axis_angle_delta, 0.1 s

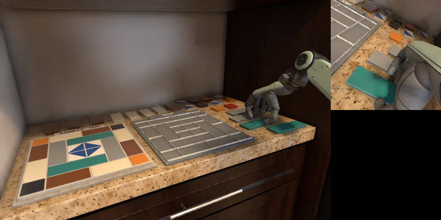R 656 -200 20, 1 20 -98, 100 -7 0, 37, tips 20 18 137, 20 95 138, 8 52 89, -13 49 79. Base. Camera 151 501 341, 82 -47 -32, -50 -86 -3

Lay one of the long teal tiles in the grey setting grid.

position: 0.0 0.0 -0.5; rotation: -0.68 -0.67 -0.30 0.1; gripper: 3.7; thumb: -0.1 0.1 0.0; index: 0.0 0.0 0.0; middle: 0.0 0.0 0.0; ring: 0.0 0.0 -0.1
